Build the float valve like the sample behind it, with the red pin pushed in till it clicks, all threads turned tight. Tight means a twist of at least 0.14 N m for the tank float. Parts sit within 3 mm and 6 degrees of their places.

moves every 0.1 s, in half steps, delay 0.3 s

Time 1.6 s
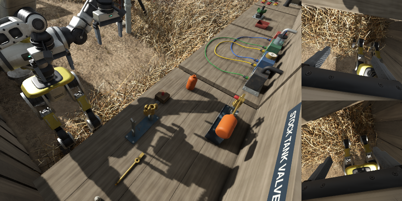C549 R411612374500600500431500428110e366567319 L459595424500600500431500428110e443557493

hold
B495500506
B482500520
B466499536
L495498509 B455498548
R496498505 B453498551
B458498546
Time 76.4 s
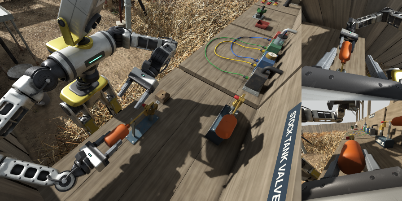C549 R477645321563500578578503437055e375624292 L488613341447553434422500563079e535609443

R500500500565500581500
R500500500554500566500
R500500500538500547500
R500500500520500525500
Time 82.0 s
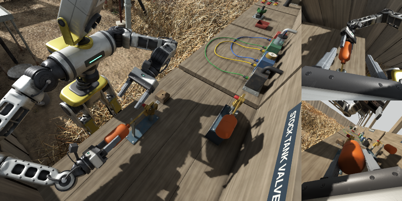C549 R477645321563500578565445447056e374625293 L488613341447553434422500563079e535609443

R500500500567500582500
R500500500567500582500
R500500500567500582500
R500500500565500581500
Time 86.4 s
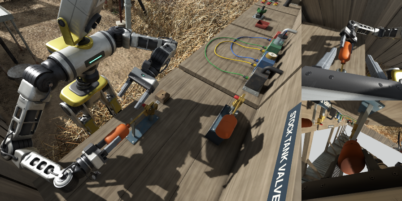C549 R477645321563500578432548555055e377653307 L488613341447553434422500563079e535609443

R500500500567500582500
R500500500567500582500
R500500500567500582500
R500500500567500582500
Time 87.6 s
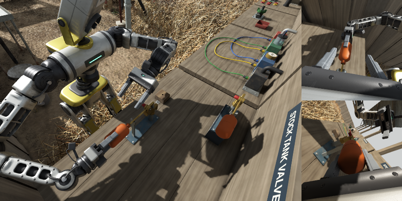C549 R477645321563500578536411471055e374629294 L488613341447553434422500563079e535609443

R500500500569500582500
R500500500569500582500
R500500500567500582500
R500500500567500582500
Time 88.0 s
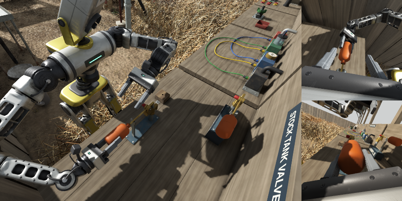C549 R477645321563500578575473439055e375625292 L488613341447553434422500563079e535609443

R500500500567500582500
R500500500567500582500
R500500500565500581500
R500500500554500566500
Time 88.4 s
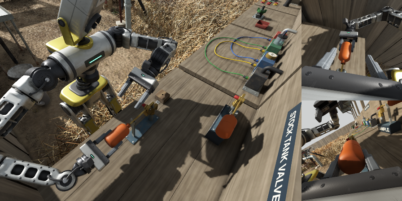C549 R477645321563500578570542443055e375623291 L488613341447553434422500563079e535609443

R500500500538500547500
R500500500520500525500
hold
hold
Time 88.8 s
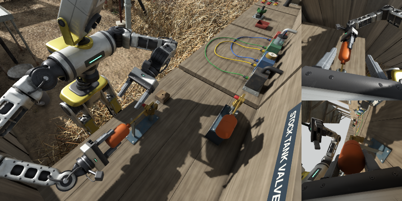C549 R477645321563500578533591473055e376621291 L488613341447553434422500563079e535609443

R500500500485500483512
R500500500469500462500
R500500500453500443500
R500500500440500428500
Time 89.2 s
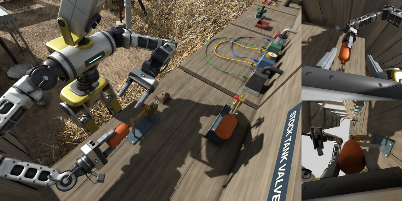C549 R477645321563500578528593477055e376621291 L488613341447553434422500563079e535609443

R500500500434500421500
R500500500434500421500
R500500500434500421500
R500500500435500419500
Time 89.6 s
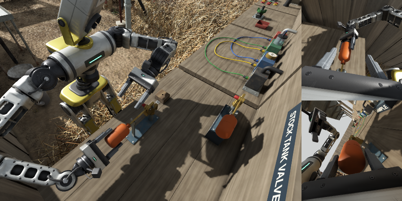C549 R477645321563500578568547444067e375623291 L488613341447553434422500563079e535609443

R500500500435500419500
R500500500434500421500
R500500500434500421500
R500500500433500418500
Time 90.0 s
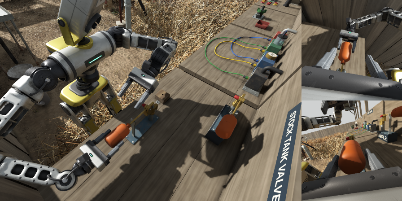C549 R477645321563500578574470440067e375625292 L488613341447553434422500563079e535609443

R500500500435500419500
R500500500434500421500e498514506
R502500501434500421500
R502500501435500419500
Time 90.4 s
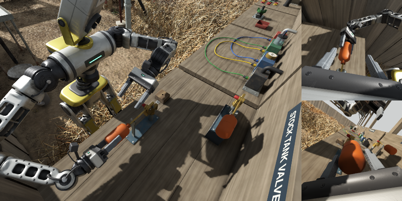C549 R477645321563500578542416466067e374629294 L488613341447553434422500563079e535609443

R500500500435500419500 L500500500
R498500499435500419500
R500500500434500421500
R500500500434500421500
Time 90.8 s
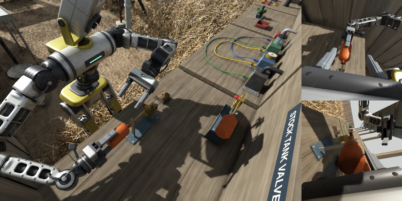C549 R478645321563500578482403514067e374634296 L488613341447553434422500563079e535610443

R499498502435500419500
R500500500435500419500
R500500500434500421500
R500500500434500421500e510536523
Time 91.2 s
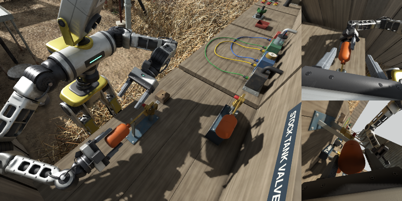C549 R477645321563500578434448554067e374643301 L488613341447553434422500563079e535610443

R499500502435500419500
R500500500436500422500
R500500500447500437500
R500500500466500459483
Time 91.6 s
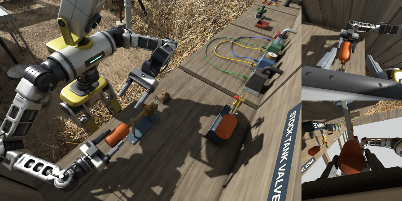C549 R477645321563500578425525561067e376652307 L488613341447553434422500563079e535609443

R500500500496500494500
R502500501523500528500
R502500501545500556500
R500500500560500572500
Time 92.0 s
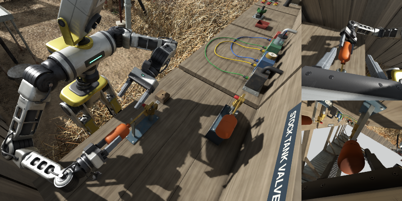C549 R477645321563500578444569546067e379657310 L488613341447553434422500563079e535610443

R500500500564500578500
R500500500566500579500e486452469
R500500500566500579500
R500500500565500581500
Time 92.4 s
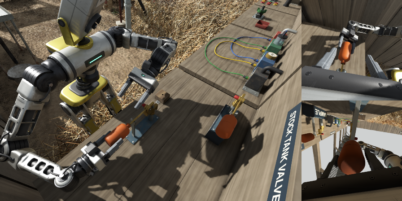C549 R477645321563500578424518562055e376649305 L488613341447553434422500563079e535610443

R500500500565500581500
R500500500565500581500
R500500500565500581500
R500500500565500581500
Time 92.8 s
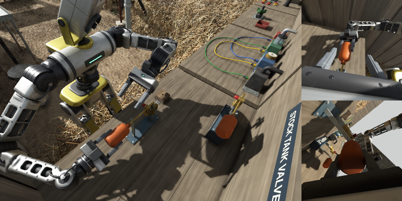C549 R478645322563500578436443552055e374640299 L488613341447553434422500563079e535609443

R500500500565500581500
R500500500566500579500
R500500500566500579500
R500500500565500581500
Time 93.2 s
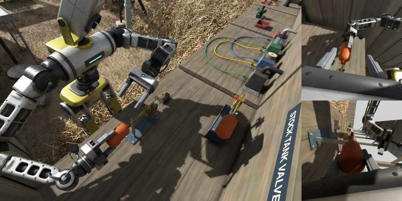C549 R478645322563500578488401510055e374632295 L488613341447553434422500563079e535609443

R500500500565500581500
R500500500566500579500
R500500500566500579500
R500500500565500581500
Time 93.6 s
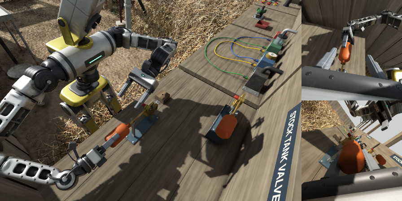C549 R478645322563500578546420462055e374627293 L488613341447553434422500563079e535609443

R500500500565500581500
R500502500566500579500
R500502500566500579500
R500500500565500581500
